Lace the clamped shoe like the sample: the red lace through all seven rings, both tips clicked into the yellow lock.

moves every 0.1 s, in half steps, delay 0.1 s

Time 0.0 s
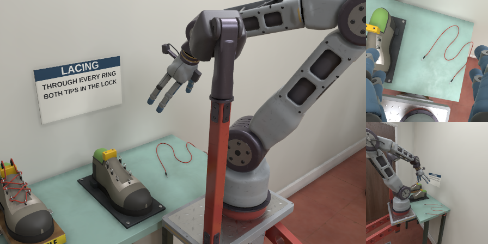C524 R493595509465586537557488581126t518426647i518574647m482574647r482426647e597525442

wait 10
B495500500
B482500500
B465500500
B452500500
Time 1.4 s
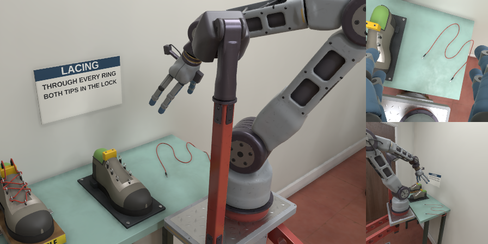C524 R497595504465586537557488581126t518426647i518574647m482574647r482426647e601525437

B446500500
B448500500
B457500500
B473500500
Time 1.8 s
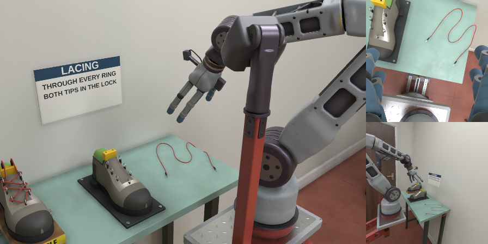C524 R511595489465586537557488581126t518426647i518574647m482574647r482426647e615525421

B490500498
B501500488
B503500472
B501500454
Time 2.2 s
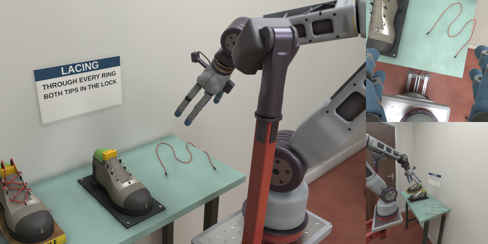C524 R516595490467586539560488579126t518426647i518574647m482574647r482426647e617525420

B500500440
B500500431
B499500428
B499500429
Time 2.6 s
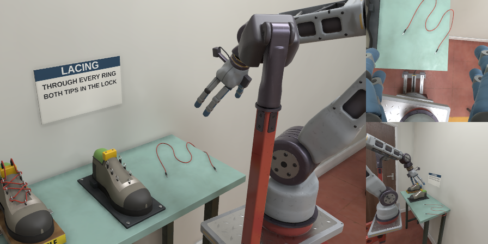C524 R535595507474586544573488567126t518426647i518574647m482574647r482426647e622525419

B499500434
B500500443
B500500457
B500500474
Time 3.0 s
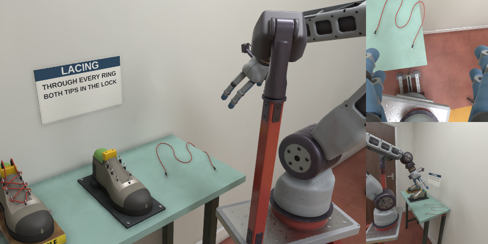C524 R555595518481586547583488554126t518426647i518574647m482574647r482426647e626525417

hold
hold
hold
hold
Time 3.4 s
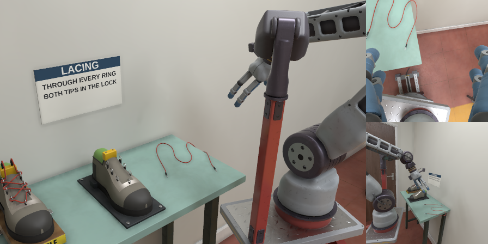C524 R558595519482586548584488553126t518426647i518574647m482574647r482426647e627525416

hold
R483490493501494502500t500501500i500499500m500499500r500501500
R463476485501488504500t500504500i500496500m500496500r500504500
R441462476503480508500t500508500i500492500m500492500r500508500
R424454470503476509500t500510500i500490500m500490500r500510500
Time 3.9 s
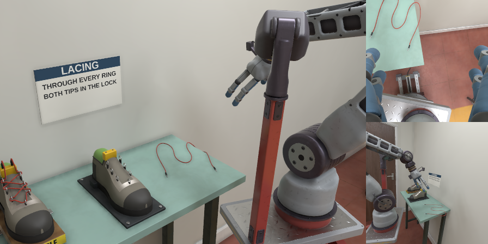C524 R553592517478585548581489557126t518429647i518571647m482571647r482429647e632525420

R411446466502472512500t500510500i500490500m500490500r500510500
R402442463503468514500t500508500i500490500m500490500r500510500
R399438461503466514500t500506500i500490500m500490500r500510500
R399438461503466514500t500505500i500489500m500489500r500511500
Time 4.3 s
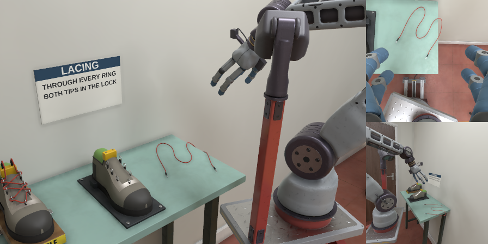C524 R534581510462582544569493572100t518441647i518558647m482558647r482442647e637523433

R399438461503468514500t500506500i500489500m500489500r500511500
R399440461503468514500t500507500i500489497m500489497r500511497
R397440462503466514500t500508499i500491494m500491494r500509494
R399438461503466514500t500508499i500496497m500496497r500504497
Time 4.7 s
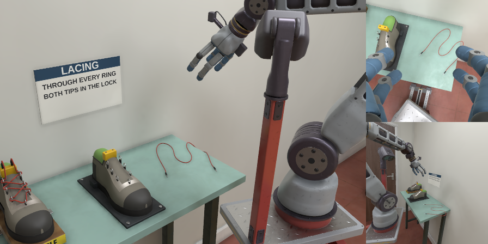C524 R513568502447577535552497586078t518449647i518544645m482544645r482456645e632518444

R399438461505466513500t500508496i500498497m500498497r500502497
R399438461505466513500t500500501i500494498m500494498r500506498
R397440462503466514500t500512500i500479494m500479494r500521494
R399440461503468514500t500503497i500501500m500501500r500499500
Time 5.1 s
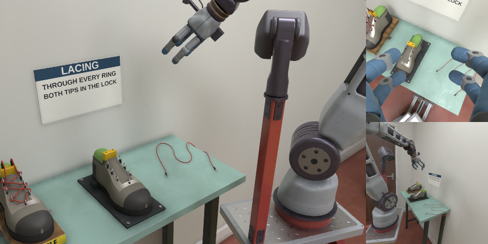C524 R492555494433571523530497595065t518456646i518537641m482537641r482463641e622513451

R400440463503468514500t500509498i500495499m500495499r500505499
R403442464503468514500t500495499i500511502m500511502r500489502
R412448467502472512500t500497498
R427456473501476510500
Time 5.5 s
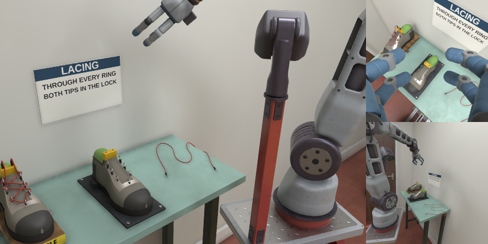C524 R471543486424564509509497600057t518462644i518535641m482535641r482465641e609510456

R447468481501482508500
R464478487500488506500
R483488493501494504500
hold
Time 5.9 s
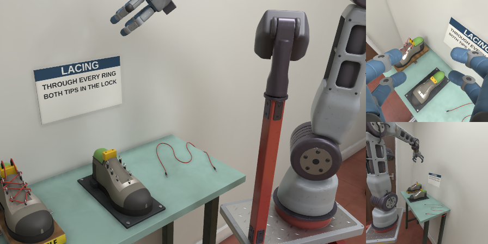C524 R461536482421561500498496600064t518460641i518539641m482539641r482461641e602509458

hold
hold
R500504500
R500510500e501510502
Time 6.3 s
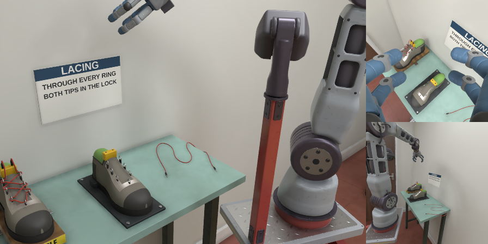C524 R461536482420561500497496600064t518460641i518539641m482539641r482461641e602509458

R500522500e502522506
R499534503e501536510
R501542502e502542512
R501552502e504546511
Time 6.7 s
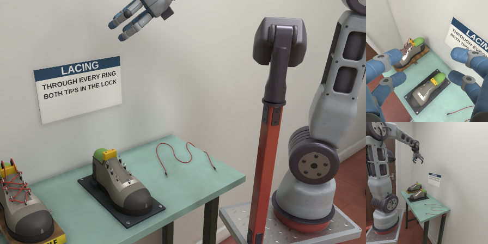C524 R461543482420561500497496600064t518460641i518539641m482539641r482461641e602515460

R500554500e504546511
R500552500e503546509
R500546500e503544509
R499540498e503544508
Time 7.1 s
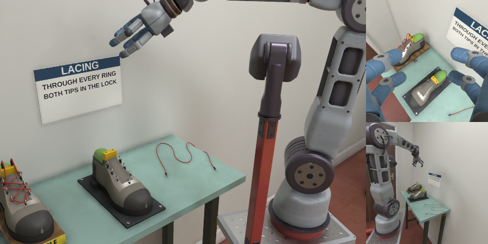C524 R461554482420560500497496600064t518460641i518539641m482539641r482461641e603524462

R499542498e503544508
R502544499e503544508
R500542500e502544506
R500542500e502544506
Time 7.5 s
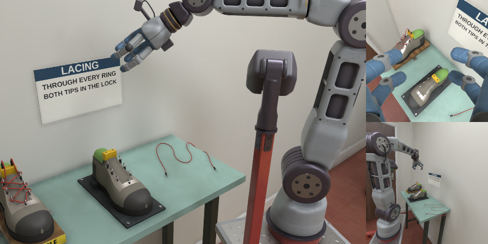C524 R461562482420560500497496600064t518460641i518539641m482539641r482461641e603533464

R500544500e501544504
R500542500e501544504
R499542498e501544504
R499544498e501544502
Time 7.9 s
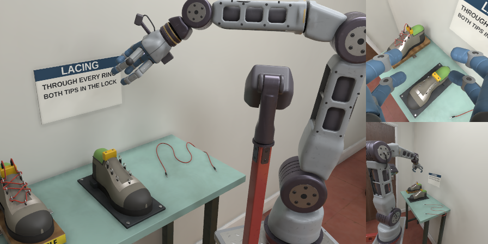C524 R461571482420561500497496600064t518460641i518539641m482539641r482461641e603542464

R501544497e503544501
R502542499e502544499
R500542500e502544499
R500546500e499544498
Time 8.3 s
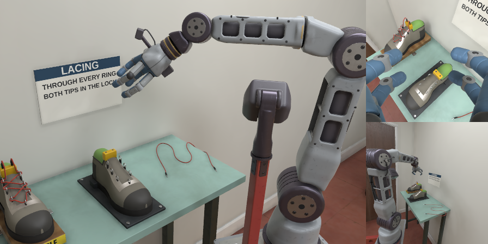C524 R461580482420560500497496600064t518460641i518539641m482539641r482461641e604551465

R500542500e499544498
R500532500e499544498
R500520500e497534499
R500510500
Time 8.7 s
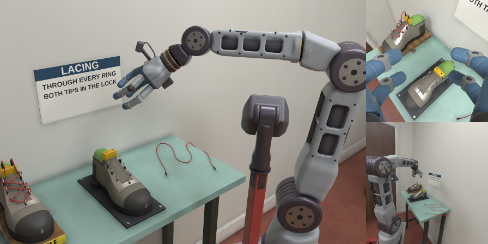C524 R461587482420561500497496600064t518460641i518539641m482539641r482461641e603560464

R500502500
hold
hold
hold
R506516511494508494500t500502498i500499498m500499498r500501498
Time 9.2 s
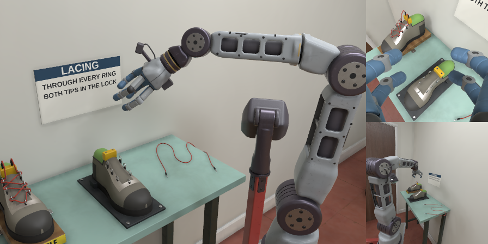C524 R461587482420561500497496600064t518460641i518539641m482539641r482461641e603560464

R514534523485516486500t500506493i500495493m500495493r500505493
R523554534477528478500t500509490i500492490m500492490r500508490
R529566545471536472500t500510492i500491492m500491492r500509492
R534578554467542467500i500490496m500490496r500510496
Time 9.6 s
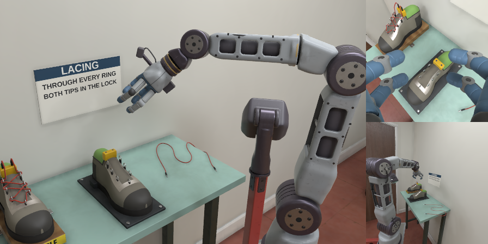C524 R465595487428569503511507599049t518468633i518532633m482532633r482468633e601560464

R536586559464546464500i500490498m500490498r500510498
R538590561465548461500t500502499i500493499m500493499r500507499
R538592561469552460500t500503500i500495500m500495500r500505500
R538592561473554461500t500504500i500495500m500495500r500505500
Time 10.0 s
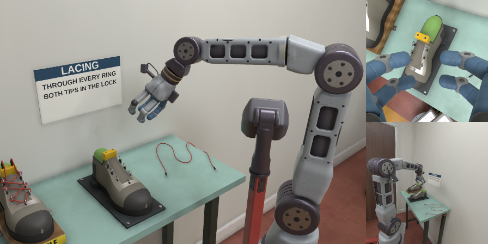C524 R473613499448586504545524586033t518473630i518522631m482522631r482478631e593559466

R537592561476556462500t500505500
R537590561480558462500t500506500
R536592559484558461500
R535592556487554464500t500499500i500499500m500499500r500501500
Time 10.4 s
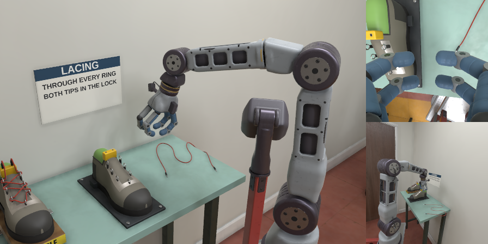C524 R481632511475597504580519556023t518480631i518518631m482518631r482482631e580559471

R530594549491546467500t500502498i500494497m500494497r500506497
R523592536493536475500t500501500i500500501m500500501r500500501
R516588526494526483500t500502499i500498499m500498499r500502499
R510582516497516491500t500501501i500503501m500503501r500497501
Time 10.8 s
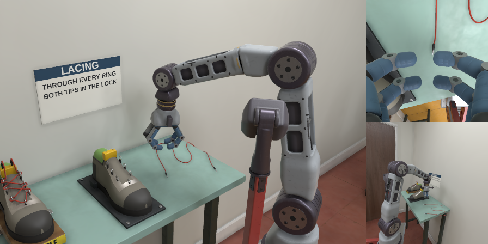C524 R487651520496600501596504528019t518481630i518516630m482516630r482484630e569562478

R505576509498508494500
R501560502
R500542500
R500522500
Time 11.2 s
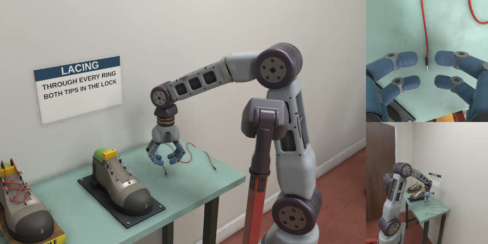C524 R488665522500600499597500523020t518482630i518518630m482518630r482482630e564563481

R500508500
hold
hold
R496512512
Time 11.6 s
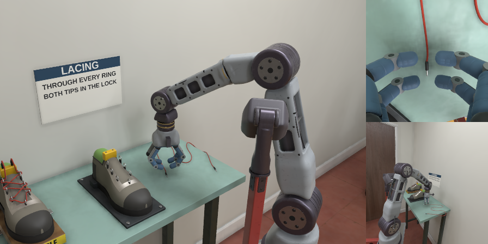C524 R488667522500600500597501523020t518482630i518518630m482518630r482482630e563563481

R493526524
R493530524
R496524514502502499500
R498520507
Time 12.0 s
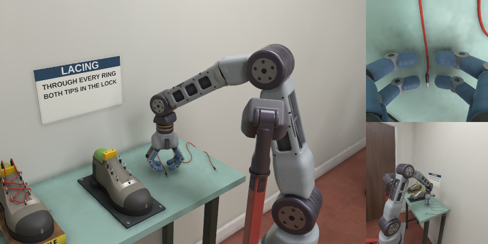C524 R487672526500600500597500523020t518482630i518518630m482518630r482482630e560565484

R499518503
R500510500
hold
hold
